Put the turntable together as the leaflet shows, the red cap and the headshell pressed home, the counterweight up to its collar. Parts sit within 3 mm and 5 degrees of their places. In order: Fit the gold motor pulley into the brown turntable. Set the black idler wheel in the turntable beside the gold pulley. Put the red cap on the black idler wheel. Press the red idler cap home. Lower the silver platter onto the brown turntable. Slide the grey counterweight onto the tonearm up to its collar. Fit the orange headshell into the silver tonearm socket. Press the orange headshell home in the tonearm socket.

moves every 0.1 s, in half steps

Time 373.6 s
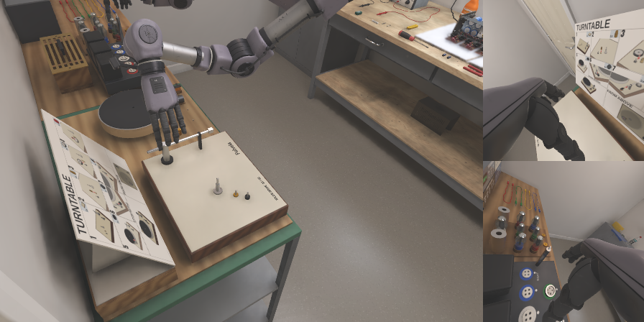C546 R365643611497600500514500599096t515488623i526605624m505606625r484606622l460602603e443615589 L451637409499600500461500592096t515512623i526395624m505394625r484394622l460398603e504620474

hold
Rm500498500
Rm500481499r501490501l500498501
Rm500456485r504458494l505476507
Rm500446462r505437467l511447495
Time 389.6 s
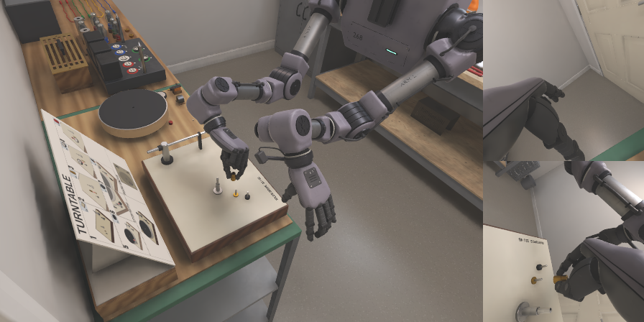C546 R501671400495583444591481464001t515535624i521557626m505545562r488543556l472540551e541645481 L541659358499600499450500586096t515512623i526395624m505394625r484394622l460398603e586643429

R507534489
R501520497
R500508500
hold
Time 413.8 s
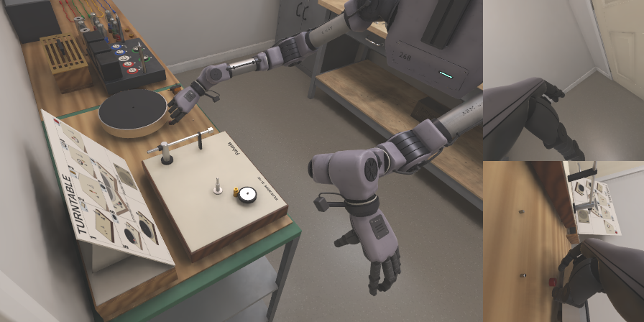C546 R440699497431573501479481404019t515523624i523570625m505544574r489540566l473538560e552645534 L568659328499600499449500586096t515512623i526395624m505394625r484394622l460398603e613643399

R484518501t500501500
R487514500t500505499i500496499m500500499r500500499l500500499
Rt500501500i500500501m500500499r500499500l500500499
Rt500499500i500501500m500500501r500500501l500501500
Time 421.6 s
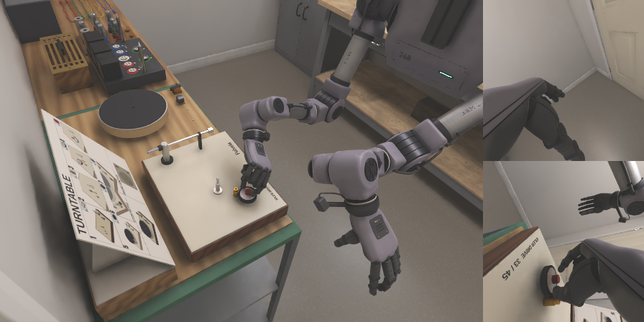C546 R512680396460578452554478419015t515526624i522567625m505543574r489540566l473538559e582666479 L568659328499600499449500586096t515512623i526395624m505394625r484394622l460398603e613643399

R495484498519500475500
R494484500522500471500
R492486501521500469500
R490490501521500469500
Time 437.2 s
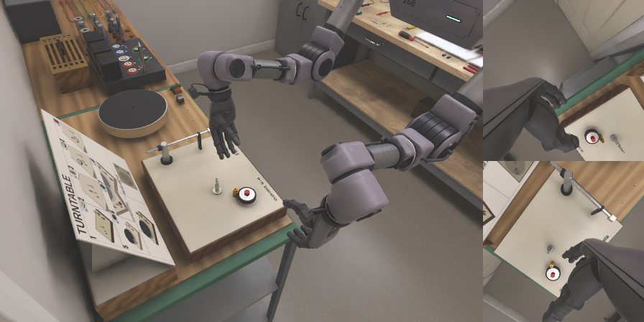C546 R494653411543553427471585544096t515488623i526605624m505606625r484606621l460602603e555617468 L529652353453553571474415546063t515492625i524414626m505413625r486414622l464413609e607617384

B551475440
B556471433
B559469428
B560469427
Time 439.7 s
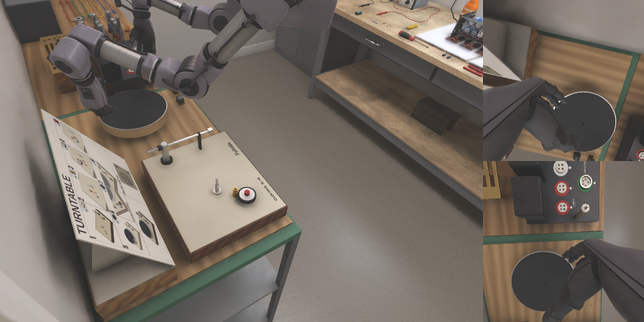C546 R403653533485553416507585552096t515489623i526605625m505605625r484604621l461601604e488617536 L393653467511553584510415552063t515492625i524414626m505413625r486414622l464413609e472617440

R505536502t500509501i499490501m500490500r501491500l501493503 L504536499499500498500
R505552502499500498500t500510500i499490500m500490500r501490500l501495503 L506552498
R505570502t500510500i499491500m500489500r501490500l501495502 L509570497499500498500
R506584504501500497500t500502500i500501500m500499500r500495500l501495502 L509584497
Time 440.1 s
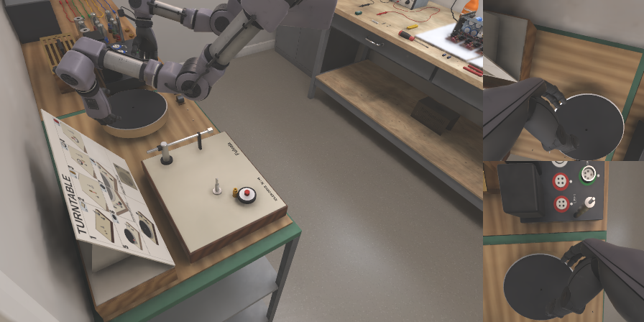C546 R404664534486552416508585552075t515501624i525591626m505592625r485591621l462594607e489618537 L394664466512553584509415552063t515492625i524414626m505413625r486414622l464413609e474618439

R507582502t500506500i500497500m500498500r500495500l502493502 L510582499499500498500
R504572501t500502500i500500499m500498500r500498500 L508574499
R503566501t500505500i500497500m500495500r500498500 L504566501499500498500
R502562499i500496500m500496500 L503562501
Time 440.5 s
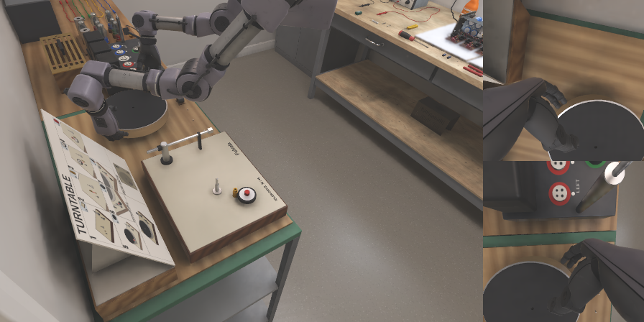C546 R406681534487553416509585552069t515505624i524590625m505589625r486587621l464587609e488618538 L396681466513552584508415552063t515492625i524414626m505413625r486414622l464413609e473618439

R499556498t500505500i500497500m500499500 L501556502
R501552497t500501500i500500499m500499500 L501552502
R501540497i500500499 L501542502
R499524498i500499500m500499500 L498524501
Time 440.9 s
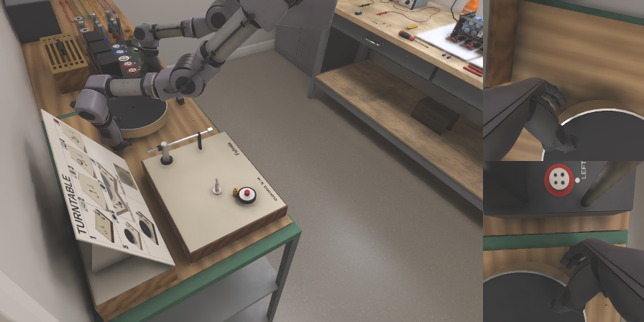C546 R406691534487553416508585552064t515508624i524588625m505587625r486587621l464587609e485615539 L396692467513552584508415552063t515492625i524414626m505413625r486414622l464413609e469615439

R500512500 L500510500
R500504500
hold
R500500500500498500500 L500500500
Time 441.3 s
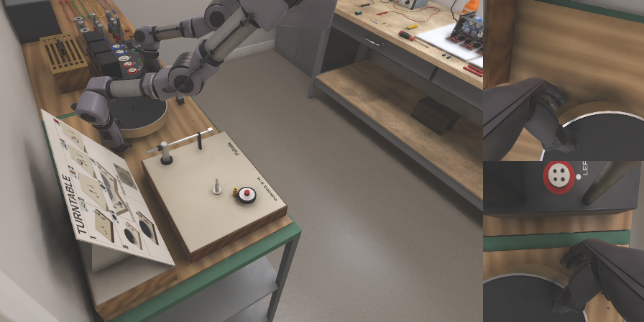C546 R406693534486553416509585552064t515508624i524586625m505587625r486587621l464587609e484614539 L396693467513553584508415552063t515492625i524414626m505413625r486414622l464413609e469615439

hold
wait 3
R499500498
R499500496
hold
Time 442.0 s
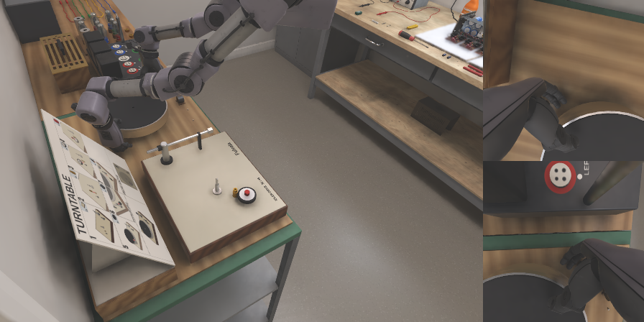C546 R406693533487553416508585552064t515508624i524586625m505587625r486587621l464587609e484614539 L396693467513553584508415552063t515492625i524414626m505413625r486414622l464413609e469615439

hold
hold
R501502496 L499504504
R499504492 L499506511
R497506484 L502506518
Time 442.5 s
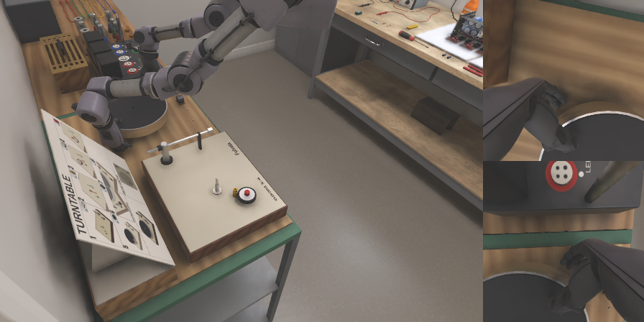C546 R406694532487553416508585552064t515508624i524586625m505587625r486587621l464587609e484614539 L396694468513553584508415552063t515492625i524414626m505413625r486414622l464413609e468614440

R495504480 L503504522
R497502480 L503502520
R497500486 L503502514
R498500494500502500500
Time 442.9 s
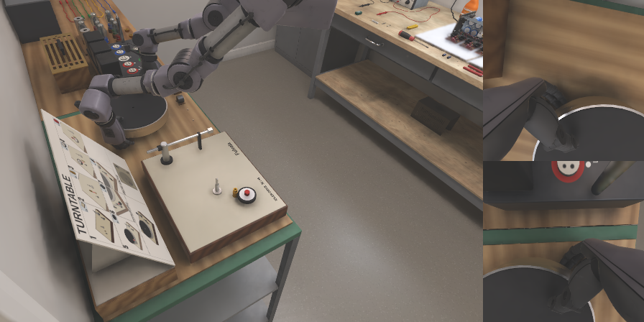C546 R405694529487553416508585552064t515508624i524586625m505587625r486587621l464587609e483613537 L396694472513553584508415552063t515492625i524414626m505413625r486414622l464413609e468614442

R499500498 L501500502
hold
Rt500501500i500498500m500498500r500498500l501498500 Li500501500m500502500r500502500l500502500
Rt500505500i499494500m500495500r500495500l501494500 Lt500497500i500505500m500505500r500505500l501505500
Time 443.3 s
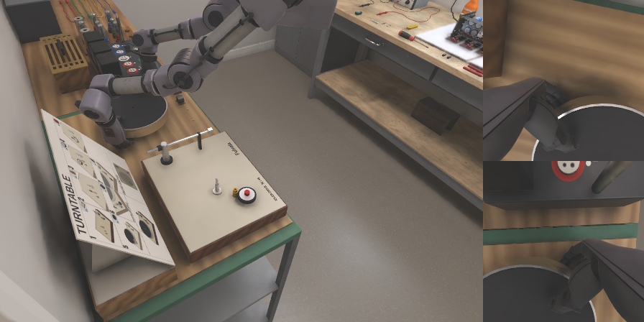C546 R405694528486553416509585552063t515508624i524586625m505586625r486587621l464586609e483613536 L396694472513553584508415552063t515492625i524414626m505414625r486414622l464414609e468614442

Rm500495500r500495500 Lm500505500l501505500
Rt500504500i499495500m500495500r500495500l501495500 Lt500497500i500505500m500505500r500505500l501504500
Rt500504500i500495500m500495500r500495500l501495500 Lt500497500i500505500m500505500r500505500l501504500
Rt500504500i500495500m500495500r500495500l501495500 Lt500497500i500505500m500505500r500505500l501504500
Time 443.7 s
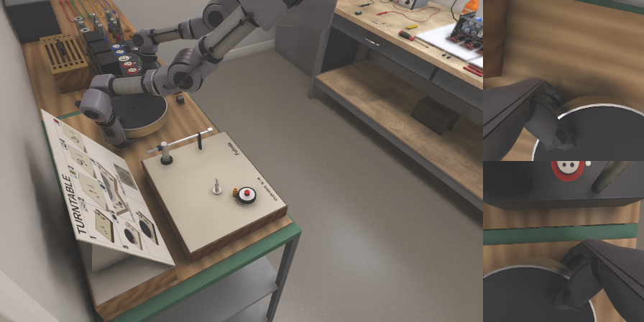C546 R405694528486553416509585552050t515514624i523579625m505579625r486580622l466577609e483613536 L397694472513553584508415552052t515488625i523421626m505421625r486420622l465421609e468614442

Rt500504500i500501500m500495500r500501500l501495500 Lt500496500i500501500m500505500r500499500l501504500
Rt500507500i500497500m500498500r500499500 Lt500496500i500499500m500500499r500499500l501504500
Rt501523496i499488499m500495499r500497500l500499500 Lt500500499i500501500m500501500r500501500l501505500
Rt503536489i498479496m500490497r500494499 Lt501486498i499510499m500505499
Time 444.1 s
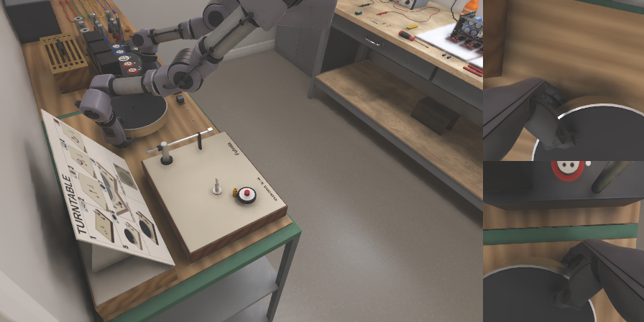C546 R405694528486553416508585552047t515516625i523578625m505578626r486581622l466574609e483613536 L397694472513553584508415552050t515487625i523421626m505421625r486419622l466426609e468614442

Rt504539487i498478495m500488496r500494499 Lt502470494i499518497m500511498r500504499
Rt504540486i498475494m500485496r500493499l500499500 Lt503460488i498522495m500513497r500506499
Rl501497500 L500500500498500501500r500506499
Lt504460487i498524494m500515496l500502500
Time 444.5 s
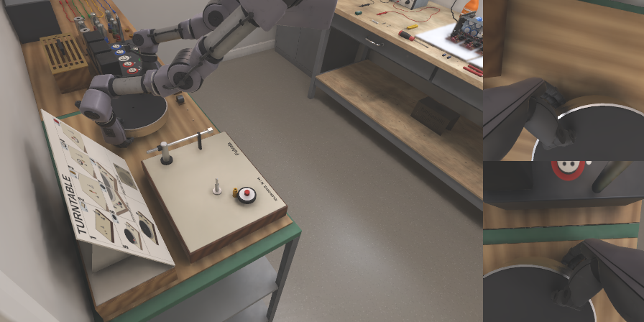C546 R405694528486552416508586551044t515518624i523577625m505578625r486580621l467572609e483613537 L397694472513552584508415552044t515483624i523423625m505423626r486420622l467428609e468614442

R500500500504500499500 Lt504461487r500507499l501503500
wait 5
L499500498
hold
hold
R498490501 L499492498
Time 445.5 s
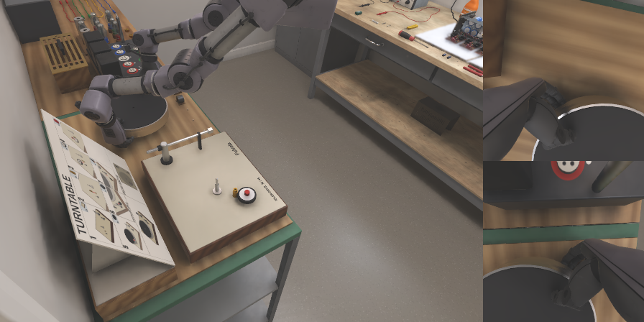C546 R405694528486552416509586551044t514518624i523577625m505577625r486580622l467571609e483613537 L397694472513552585508414551044t515483624i523424625m505423626r486421622l467431609e469614442

R498480501 L499480498
R496462501 L496464499
R492446503t506538487 L490446501
R493430504 L492426501
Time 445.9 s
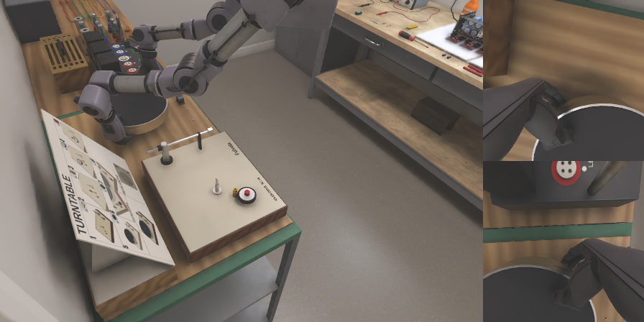C546 R405690528486552416509585551044t514519624i523578625m505578626r486581622l467571609e486616535 L397690472513552584508414551044t515482624i523423626m505423626r486420622l467431609e472617442

R498412505 L496412499
R495402504 L495404498
R493402504 L495404498
R495414504 L495414498
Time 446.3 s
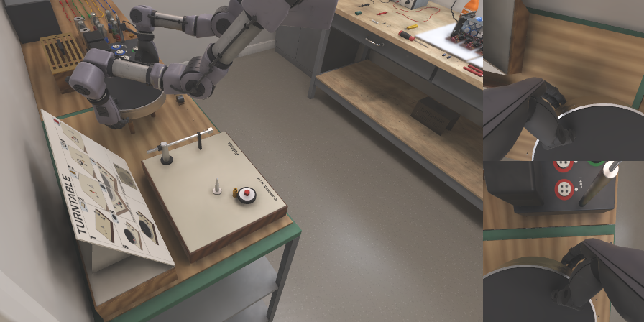C546 R405670528486552416509585551044t515519624i523578626m505578626r486581622l467571609e490619534 L397670472513552584508415551044t515482624i523423626m505423626r486420622l467431609e476619442

R497424503 L496426499
R495446504 L495446498
R495462504 L495462498
R497480503 L495480498496502501500
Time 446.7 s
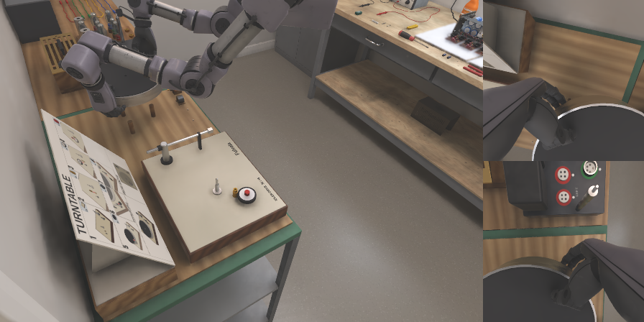C546 R405659528486552416508585551044t515519624i523578626m505578626r486581622l467571609e489618533 L397659472513552585508414551044t515482624i523423626m505423626r486420622l467431609e475619443

hold
hold
hold
B499500500
B497503500
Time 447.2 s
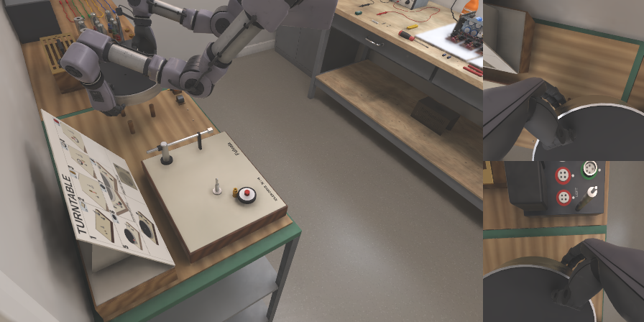C546 R405658528486552416508586551044t515519624i523578626m505578626r486581622l467571609e489618533 L397658472514552585508414551044t515482624i523423626m505423626r486420622l467431609e475619443

B492508500
B485513500
B478518499
B473523499
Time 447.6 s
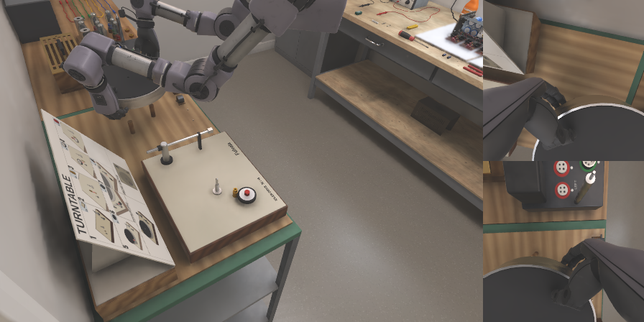C546 R410658523486552416508586551044t515519624i523578626m505578626r486581622l467571609e494618527 L402658466514552585508414551044t515482624i523423626m505423626r486420622l467431609e480619437

L499496496 B468528499
Lt505462487i498525494m500516495r500507499 B463532499
B459535499
B454539499
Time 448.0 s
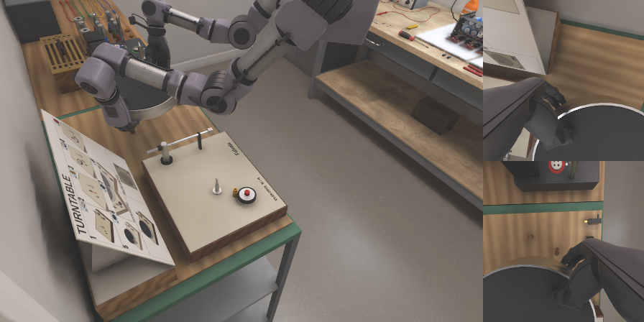C546 R423658508486552416509585551044t515519624i523578626m505578626r486581622l467571609e507618512 L415658451514552585508414551044t515482624i523423626m505423626r486420622l467431609e493619422

B452541499
B448544498
B448545498
B446547498
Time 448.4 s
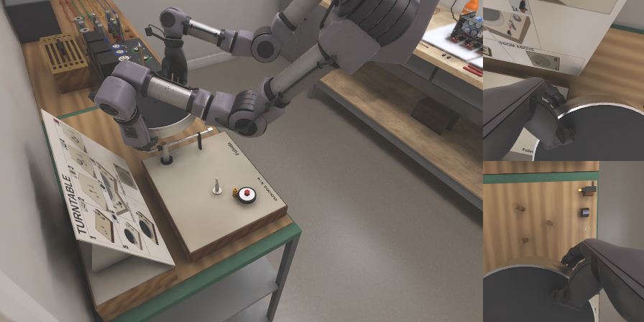C546 R442658486486552416509585551044t515519624i523578626m505578626r486581622l467571609e526618490 L434658430514552584509414551044t516482624i523423626m505423626r486420622l467431609e512619400

B446547499
B446547499
B448544499
B450543498
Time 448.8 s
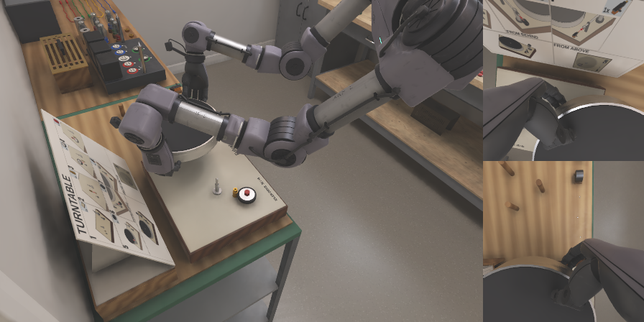C546 R462658463486552416509586551044t515519624i523578626m505578626r486581622l467571609e546618467 L454658407515552584509414551044t516482624i523423626m505423626r486420622l467431609e531619377

B452542498
B455538499
B458536499
B463532499
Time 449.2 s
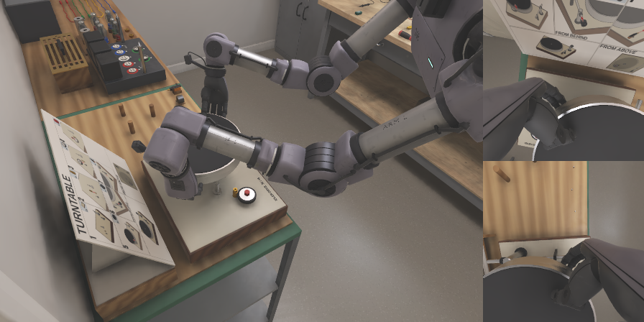C546 R479658443485552416509586551044t515519624i523578626m505578626r486581622l467571609e563618447 L470658387515552584509414551044t516482624i523423626m505423626r486420622l467431609e548619357

Rt506538487m500484495r500493499 B468528499
B474522499
B479518499
B485513500
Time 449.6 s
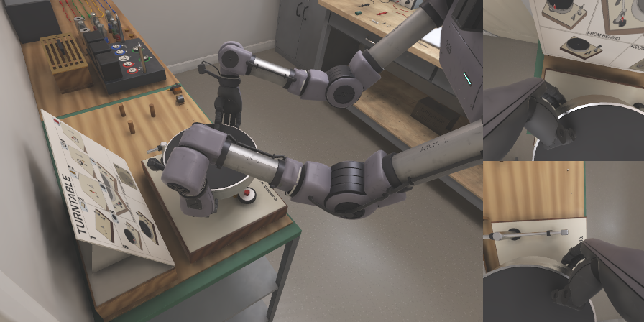C546 R488658433485552416509586551044t515519624i523578626m505578626r486581622l467571609e573618435 L479658377515552584509414551044t516482624i523423626m505423626r486420622l467431609e558619345

B491508500
hold
hold
hold
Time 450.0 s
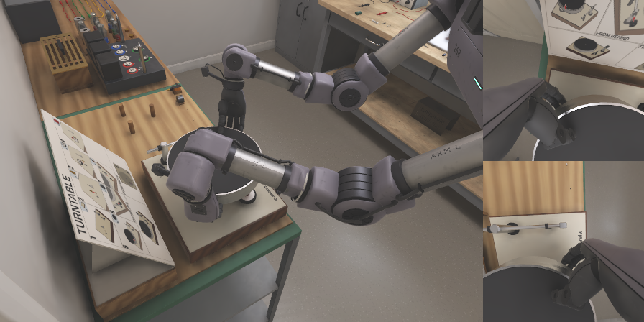C546 R491658429485552416509586551044t515519624i523578626m505578626r486581622l467571609e575618432 L482658373515552584509414551044t516482624i523423626m505423626r486420622l467431609e560619343

hold
hold
R498502501500500500500 L497502499500500500500
R500512500 L499512498
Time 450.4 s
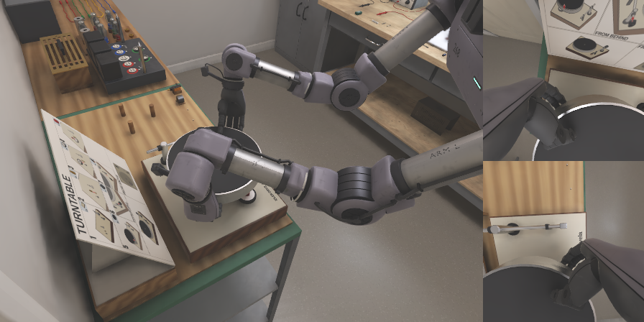C546 R491658429485552416509586551044t515519624i523578626m505578626r486581621l467571609e575618433 L482658373515551584509414551044t516482624i523423626m505423626r486420622l467431609e559619342

R502524499 L501526496
R501530497 L501532496
R499528498 L501528496
R499522498 L499522498t503463487
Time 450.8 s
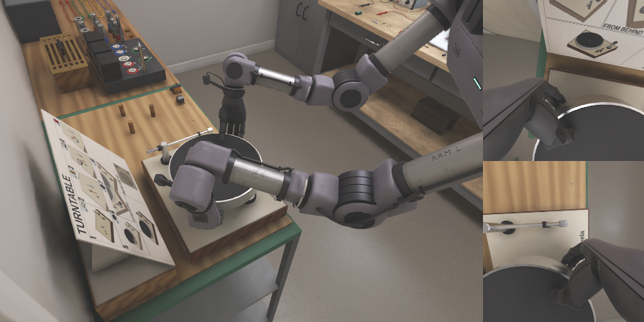C546 R492665429485551415509586550043t516519624i523578626m505578626r486580621l467571609e576619433 L483666373516550585509414549043t516481624i523423626m505423626r486420622l467431609e560620341

R498518501 L497518499
R498518501 L496516501
R496516501 L498516501
R496512501 L496512501
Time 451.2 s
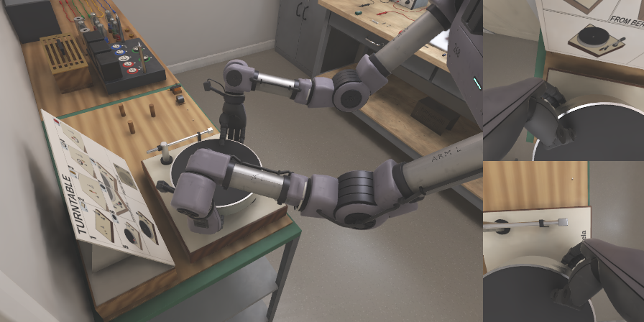C546 R492670429485551415509586550043t516519624i523578626m505578626r486580621l467571609e577619433 L483671373515550585509414550043t516481624i523423626m505423626r486420622l467431609e561620341

hold
L496496499
hold
hold
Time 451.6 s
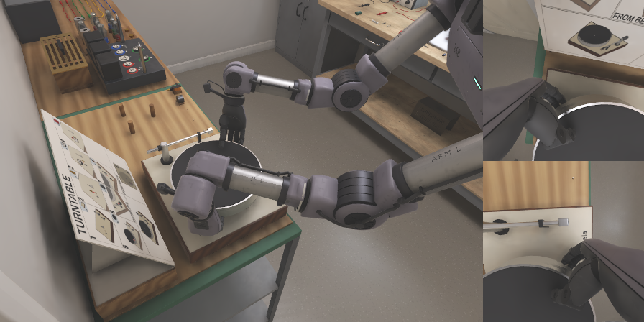C546 R492671429485551415509586550043t516519624i523578626m505578626r486580621l467571609e576619433 L483672373515550585509414550043t516481624i523423626m505423626r486420622l467431609e561620341

R498504501 L496504501
R496514501 L496514501
R496522499 L498522501
R496524499 L496524501
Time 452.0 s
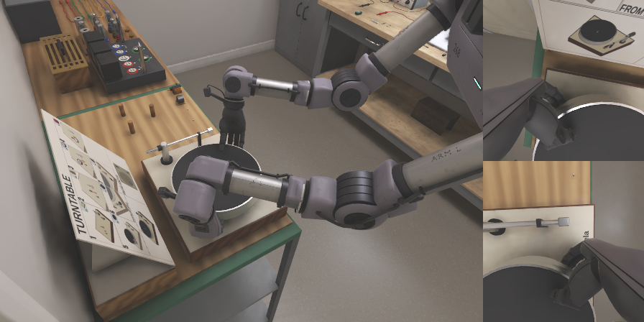C546 R492676428485551415509586550043t516520624i523578626m505578626r486580621l467571609e576619433 L483676373515550585509414549043t516481624i523423626m505423626r486420622l467431609e560620341

R497524499t504537487 L496524499
R497524499t503528492i499481496m500488497r500495500 L497524503t501472492i499520496m500513496r500505500
R497514499t501510498i500493499m500496499r500498500 Lt500490498i500507499m500505499r500502500
Rt500499500i500500501m500501500r500500499 Lt501500500i500499500m500500501r500500499
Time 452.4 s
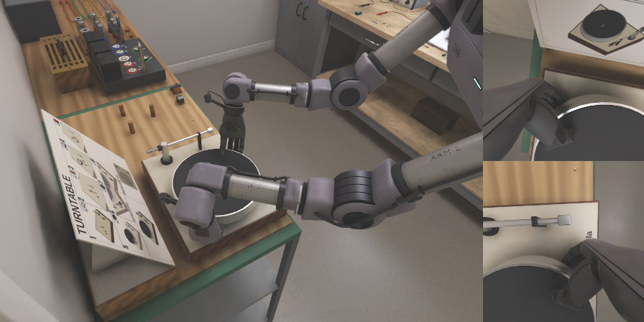C546 R492680428485551415509586550045t515520624i524580626m505580626r486582622l467571609e576618434 L483680373515551585509414550045t515481624i523421626m505422626r486419622l467431609e559619341

R496496499i500499500r500500499l500501500 Lt501501500m500499500r500500499l500499500
Rt500498500i500498500l500502500 L498498501t500501500i500501500r500501500l500498500
Ri500498499m500500499r500499500 Lt500502500i500502500m500500499r500501500
Rt501497500i500500499m500502499r500501500l499504500 Lt500504500i500501500m500498499r500499500l499496500
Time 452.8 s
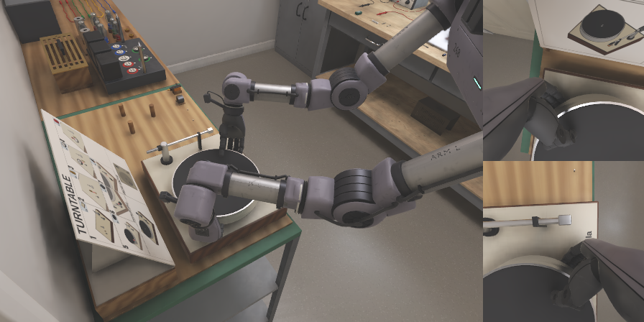C546 R492680428485552416510586551049t515518624i524583626m505581626r486584621l467573609e575618433 L483680373515551584509414551048t516483624i524418626m505420627r486417622l467429609e560619341

Rt500494500i500501500m500504499r500503500l499507500 Lt500506500i500498500m500495499r500496500l499493500
R499498503l498507500 Lt500504500m500495498r500496500l498491500
R501498508t499497500i500499500r500502501 L497498492t499502500i500500499
R501500515 L495500485t499500500i500502499r500501500
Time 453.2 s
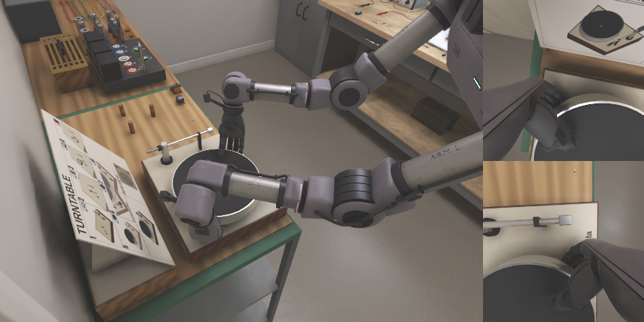C546 R492680428485551416510586550058t515512624i524586625m505584626r486589622l465580609e575618433 L483680373515551585509414550056t515488624i524415625m505418626r486413622l465420610e560619341

R503500520t500501501i500497500r500499500 L495500479r500502500
R505500526i500496500r500498500 L493500473i500503500r500503500
R505500528t500501500m500500498r500497500 L495500472t500499500r500503500
R505498526i500497500r500497500 L499498477r500503500
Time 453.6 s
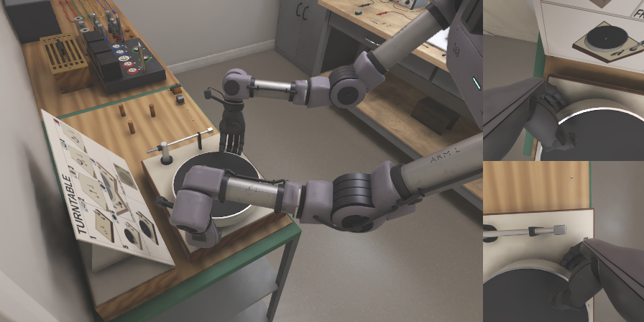C546 R492679432485552416509586551055t515513625i524583625m505585625r486587622l465581609e576618436 L481680369515552584509414551055t515487624i524418625m505417625r486416622l465420610e559619339

R506488517m500499500r500497500 L500488483r500503500
R505476513m500498501r500497500 L499476485i500501500
R504472511i500499500m500497501 L497472491m500502500r500502500
R503478508i500498500m500497500r500497500 L498476494i500501500m500503500
